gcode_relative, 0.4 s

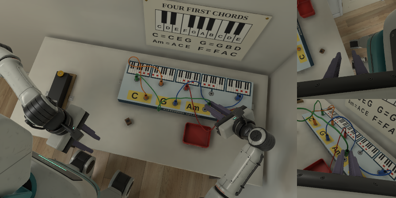R 590 -368 112, 38 63 -67, 85 -52 0, 14. L 251 -51 222, -4 -30 -95, -100 -3 6, 36. Base. Camera 246 -295 994, 28 18 -94, 45 -89 -3

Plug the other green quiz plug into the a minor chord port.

T1 G91 G1 X-0.3 Y1.5 Z-2.6 A-1.8 B1.0 C0.2 S0.2
